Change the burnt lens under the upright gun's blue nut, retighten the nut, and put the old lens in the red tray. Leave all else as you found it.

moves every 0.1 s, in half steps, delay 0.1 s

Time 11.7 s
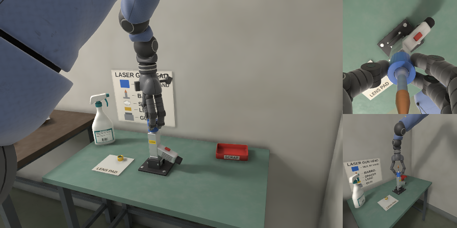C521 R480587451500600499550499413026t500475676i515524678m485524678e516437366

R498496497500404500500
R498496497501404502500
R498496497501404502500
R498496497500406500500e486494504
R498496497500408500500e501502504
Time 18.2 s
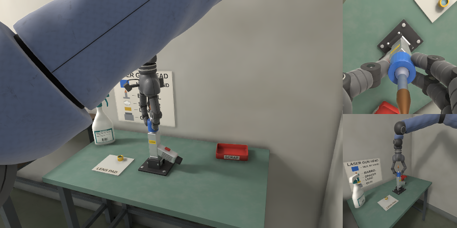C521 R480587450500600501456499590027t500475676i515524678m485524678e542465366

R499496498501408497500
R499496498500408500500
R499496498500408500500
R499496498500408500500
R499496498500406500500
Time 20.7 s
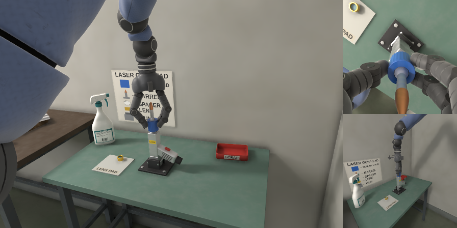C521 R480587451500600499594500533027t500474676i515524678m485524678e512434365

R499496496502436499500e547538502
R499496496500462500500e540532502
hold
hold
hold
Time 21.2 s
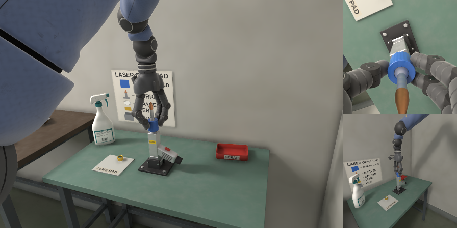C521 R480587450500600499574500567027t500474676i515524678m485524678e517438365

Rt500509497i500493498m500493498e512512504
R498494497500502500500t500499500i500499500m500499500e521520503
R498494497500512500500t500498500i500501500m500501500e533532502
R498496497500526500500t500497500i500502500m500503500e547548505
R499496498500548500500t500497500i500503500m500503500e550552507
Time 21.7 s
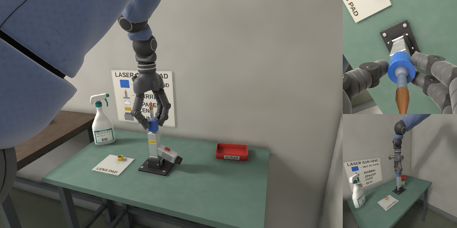C521 R480586450500600499578500562031t500472676i515526678m485526678e522441365

R499496498500570500500
R497496499499584498500
R497498499499590498500i500501500e520530508
R498498501500592500500t500499500i500501500m500501500
R500498500500592500500
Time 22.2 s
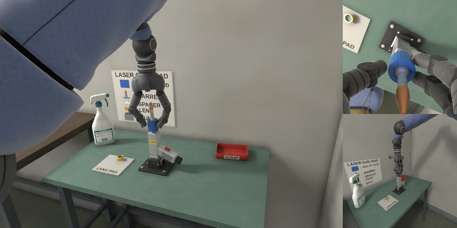C521 R480587450500600499600500494036t500470677i515529678m485528678e530450366

R498496501500594500500i500501500m500501500
R498496501500594500500
R499496498500592500500e521528503
R501498497500594500500
R499498498500592500500
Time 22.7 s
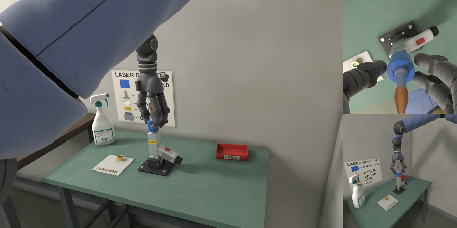C521 R480586451499600499557500418038t500469677i515530678m485529678e535457366

R499496498500588500500
R499496498500586500500e507510503
R501496497499588498500
R501496497499592498500
R501498497500592500500
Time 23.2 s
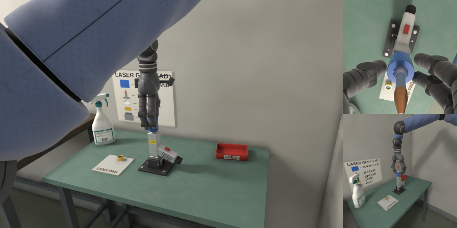C521 R480586451500600500474500403038t500469677i515530678m485529678e538460366

R501498497500594500500
R499496498500594500500e515528505
R499496498500594500500
R498498497500594500500
R499498496500594500500
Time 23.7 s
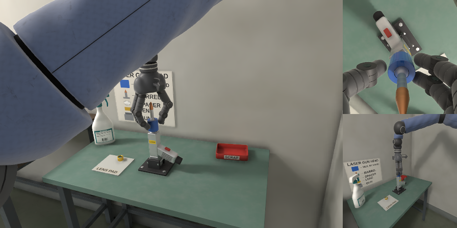C521 R481586451500600500408500461038t500469677i515530678m485529678e541465366

R498496497500592500500
R498496497500594500500e512522504
R498498497500592500500
R498498497500594500500
R498496497500594500500
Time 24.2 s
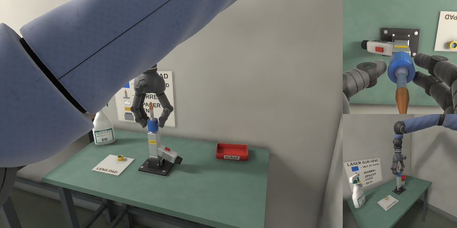C521 R481586450500600501412500548038t500469677i515530678m485529678e544469367

R498496497500594500500e509520503
R498496497500592500500
R496498498500594500500
R496496498500594500500
R496496498501590502500
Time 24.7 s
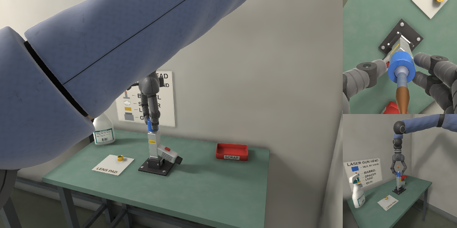C521 R480586450501600500484500599038t500469677i515530678m485529678e545472368

R496498498501576502500e498492497
R498498497500560500500
R496494498500532500500
R499496498500510500500
hold
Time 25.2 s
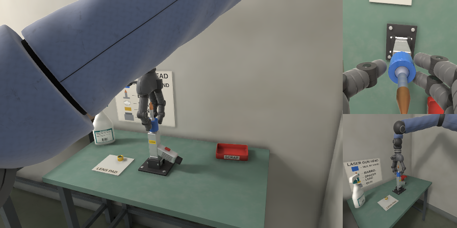C521 R480586450500600500536500593038t500469677i515530678m485529678e544471368

R499498498
Rt500505500i500494500m500495500
R497498499
Rt500505500m500495500
Rt500501500i500499500m500495500
R498498497500492500500t500505499i500496499m500496499
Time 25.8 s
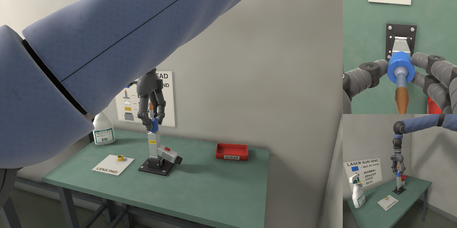C521 R480587450501600500537500593031t500472677i515526679m485526678e544471368

R499498498500466500500t500512496i500491497m500492497
R499498498500440500500t500518493i500485495m500487495e493486497
R499496498500422500500
R499496498502412499500t500518494m500487496
R499496498502408499500t500517494i500486496
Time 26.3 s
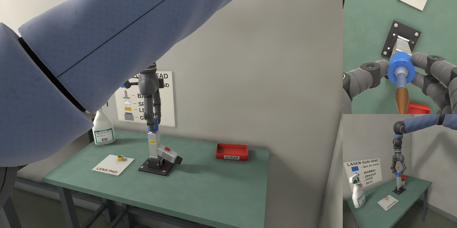C521 R480587450500600500496500600027t500474676i515524678m485524678e542467367

R501496497500408500500
R499496498500408500500
R499496498500410500500
R499496498502408499500
R499496498502408499500
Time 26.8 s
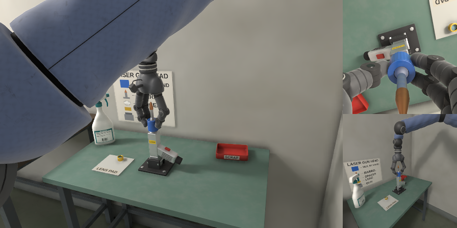C521 R481587450500600500420500560027t500474676i515524678m485524678e540463366

R499496498499408498500
R498496501499408498500e491490504
R497496499502408499500
R499496498500408500500
R499496498500406500500
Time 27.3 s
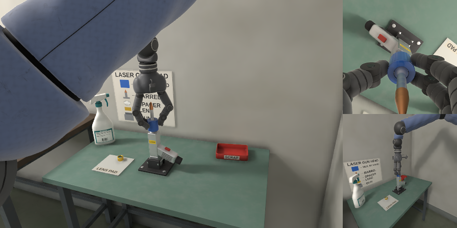C521 R481587451500600501403500476027t500474676i515524678m485524678e537458365

R497496499502404499500
R497496499502404499500
R497496499500404500500
R497496499500404500500
R496496498502404499500
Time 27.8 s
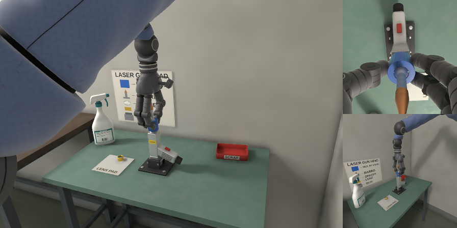C521 R480587451499600500460499408027t500474676i515524678m485524678e531451365

R496496498502404499500e483484504
R498496497500404500500
R498496497500402500500
R496496498502404499500
R498496497503404501500
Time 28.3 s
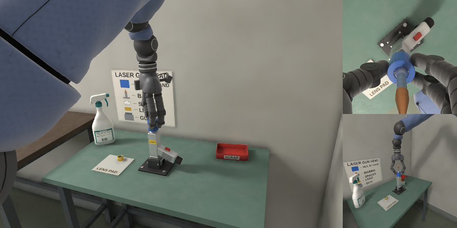C521 R480586451500600499550499413027t500474676i515524678m485524678e525445366

R498496497501404502500
R498496497500404500500
R498496497500404500500
R498496497500406500500
R498496497500404500500
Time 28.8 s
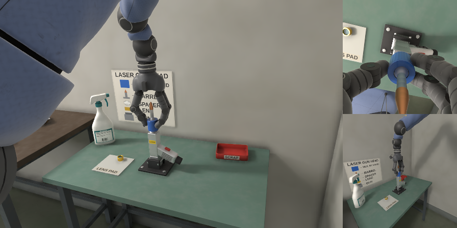C521 R480586451500600499599500488027t500474676i515524678m485524678e517437365

R498496497500408500500e489492502
R498496497501420502500e526520500
R499496496501436502500e550540500
R501496497500464500500e537532502
hold
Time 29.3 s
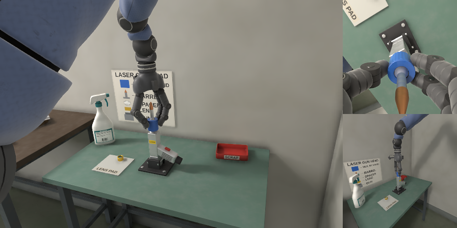C521 R480586450500600500578500563027t500474676i515524678m485524678e518438365

hold
hold
Rt500515495i500487496m500488496e512512504
R498496497500502500500t500507498i500494498m500495498e522522505
R499496498500512500500t500499500i500501500m500501500e531530503
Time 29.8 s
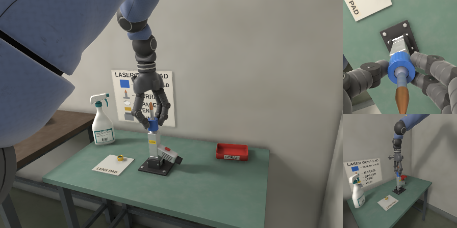C521 R480586450500600499575500566027t500474676i515524678m485524678e520440365

R497496499500524500500t500498500i500502500m500502500
R497496499500546500500t500497500i500503500m500503500
R497494499502568499500t500497500i500503500m500503500e522524505
R497496499500584500500
R499498498500592500500t500499500
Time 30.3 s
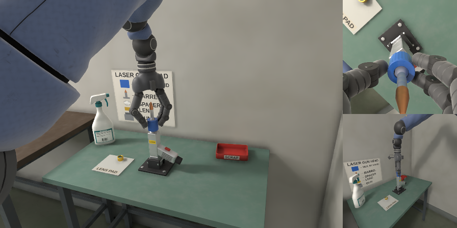C521 R480586451500600500593500537034t500471676i515528678m485528678e526445365

R498498501500592500500i500502500m500501500
R500498500500594500500t500499500m500501500
R499496498500592500500m500501500e522530505
R499496498500592500500
R500496500500594500500
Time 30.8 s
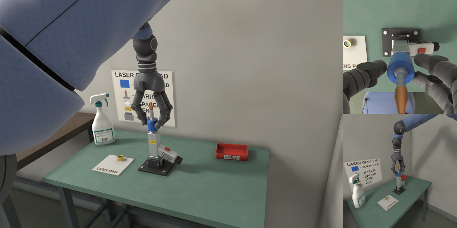C521 R480586451500600499587500450038t500469677i515530678m485529678e532452366

R500496500500592500500
R499498498500592500500e520530506
R499498498500592500500
R499498498500594500500
R499496498500590500500e507510503
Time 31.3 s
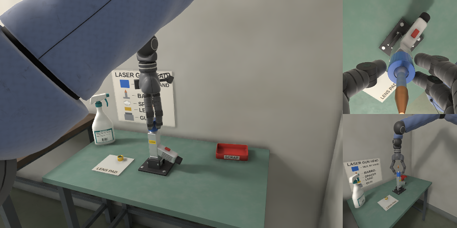C521 R480586451499600500515500401039t500469677i515530678m485529678e537458366

R501496497500588500500
R501496497500588500500
R501498497500590500500
R499498498500592500500
R498496497500592500500
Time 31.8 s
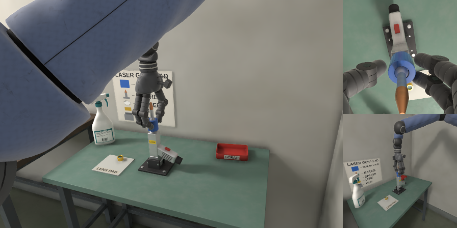C521 R481586451499600501434500425039t500469677i515530678m485529678e539461366

R499496496498592501500
R499496496498594501500e514526503
R498496497500594500500
R498498497500594500500
R498498497500594500500
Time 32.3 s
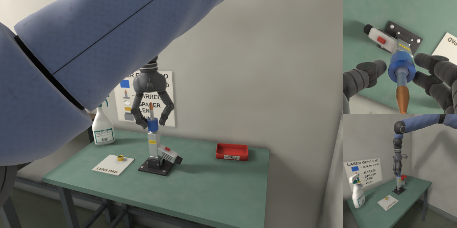C521 R481586451500600500400500505039t500469677i515530678m485529678e542466366

R498498497500594500500e511522505
R498496497500592500500
R496496498500592500500
R498496497500594500500
R496498498500594500500e511520505
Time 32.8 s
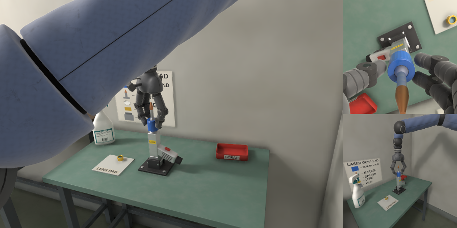C521 R481586450500600500442500582039t500469677i515530678m485529678e544469367

R496498498500594500500
R498498497500588500500
R496496498500578500500e489478498
R496496498500560500500e483468497
R496494498500532500500
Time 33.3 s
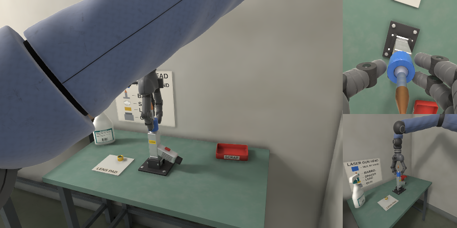C521 R480586450501600500523500597039t500469677i515530678m485529678e543469368

hold
hold
hold
R499496498t500505500i500494500m500495500
R499498498
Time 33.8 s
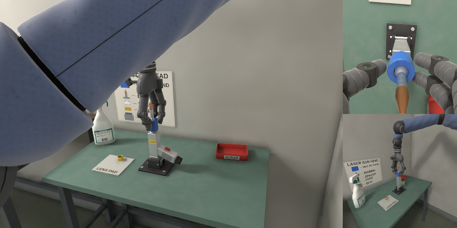C521 R480586450501600499537500593039t500469677i515530678m485529678e542467367

Rt500505500i500494500m500495500
R497498499500496500500t500500501i500498500m500495500
R499496498500472500500t500503499i500497499m500498499
R499498498500446500500t500510497i500492498m500493498e495488496
R499498498502426499500t500517494i500487496m500490496e487476494
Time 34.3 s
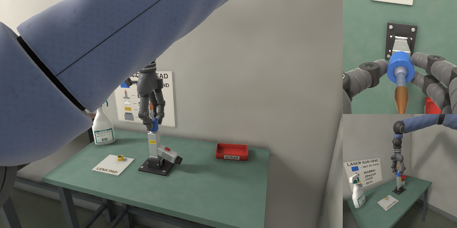C521 R480586450501600499528500596031t500472677i515526679m485525678e542467367

R501496497502412499500t500517494i500487496m500489497
R499496498500408500500t500517494i500486495m500490497
R494494499500406500500i500483494m500492497
R492494498500404500500i500481494m500495498
R489494495500404500500i500483495m500494497
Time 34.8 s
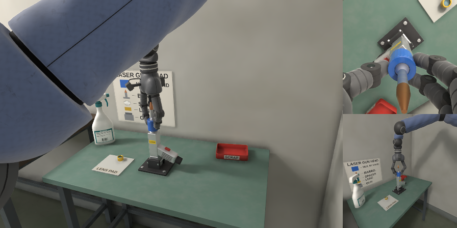C521 R482587451501600501451500587025t500475676i515528679m485518677e539461366

R487494492500404500500
R488492489500402500500t500516494i500480494m500497498
R488492486498400501500
R489492483499402498500
R493498490499404498500
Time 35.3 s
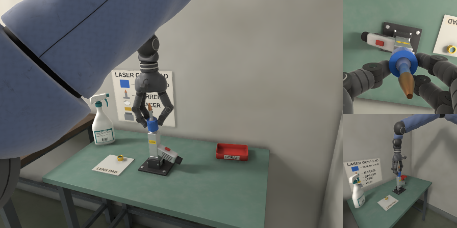C521 R481586452500600501401500517019t500478675i515529679m485509673e535455365

R498500497498404501500
R499500496498404501500e491490504
R499500496499404498500
R499500496499404498500
R498498497499402498500
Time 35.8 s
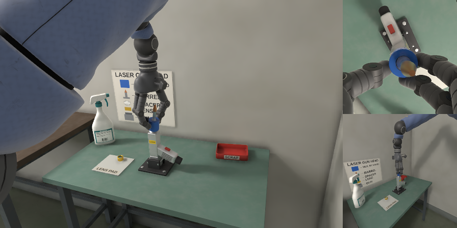C521 R480586452499600501427500432019t500478675i515530679m485509672e530449365

R499498496499402498500
R501498494499404498500
R502498496499404498500
R502498496499404498500
R502498496499404498500i500479494m500502502
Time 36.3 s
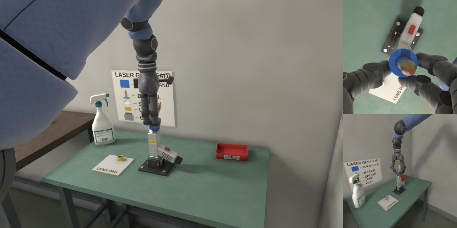C521 R480586451499600500512500401019t500478675i515529679m485509672e523442365

R502498496502404499500
R502498499502406499500
R503498498501404497500
R503496501501404497500
R501496502502402499500
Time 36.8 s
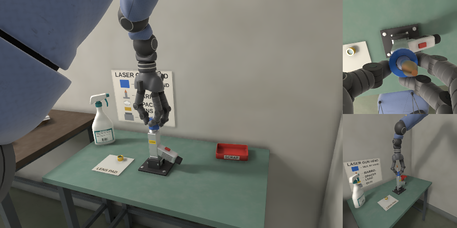C521 R480586450499600499587500450019t500478675i515530680m485509673e515435365

R501494502502404499500
R501494502502406499500
R499494503502408499500e488494503
R498494501503418501500e526518500
R498496501503430501500e555538497
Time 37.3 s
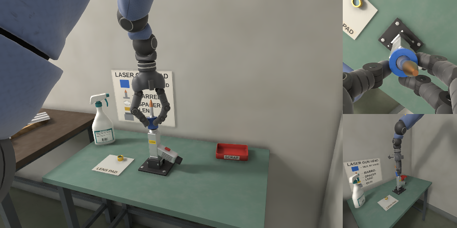C521 R480585450500600498592500538018t500478675i515529680m485509673e507430366

R499496503503456501500e545534499
R497496502502484499500
hold
hold
hold
